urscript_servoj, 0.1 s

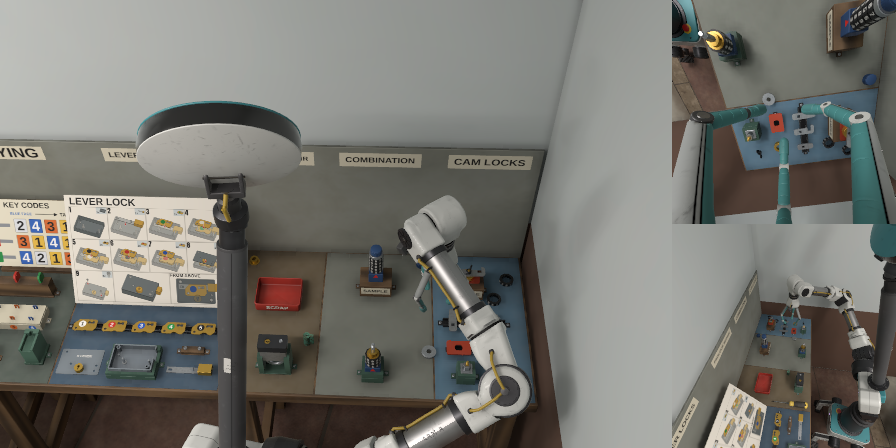R joints 153 55 -99 99 117 -110 75, 618 -326 175, 2 1 -100, 88 -47 1, 59, tips 0 -36 199, 31 18 199, -31 18 199. Torso joints 108. Base. Camera -489 -403 1668, 64 18 -74, 23 -97 -3
servoj([2.6632, 0.9580, -1.7268, 1.7208, 2.0484, -1.9147, 1.3056])
rq_move(169)
set_thumb([0.000, -0.036, 0.199])
set_index([0.031, 0.018, 0.199])
set_middle([-0.031, 0.018, 0.199])
set_torso([0.108])
set_base([0.000, 0.000, 0.0000])

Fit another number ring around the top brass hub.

servoj([2.6024, 0.9008, -1.7511, 1.4880, 1.9381, -1.9216, 1.2173])
set_middle([-0.031, 0.017, 0.199])
set_base([0.000, 0.000, -0.0001])
